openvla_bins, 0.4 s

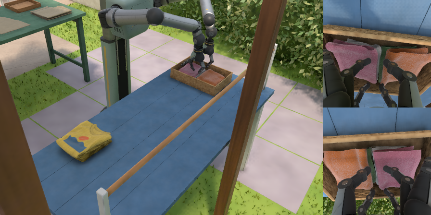R 234 -252 2041, 1 73 68, -80 -41 45, 28, tips 0 -23 145, 23 103 129, 0 22 147, -23 103 129. L 296 -299 2109, -11 82 55, 80 41 -44, 28, tips 0 24 145, 23 -103 129, 0 -22 147, -23 -102 130. Base. Camera 1908, 3 -79 -61

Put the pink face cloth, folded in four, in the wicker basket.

128 117 119 125 128 127 70 128 124 128 128 128 128 128 132 128 128 128 128 129 117 120 126 130 126 70 128 132 128 128 128 128 128 124 128 128 128 128 128 128 128
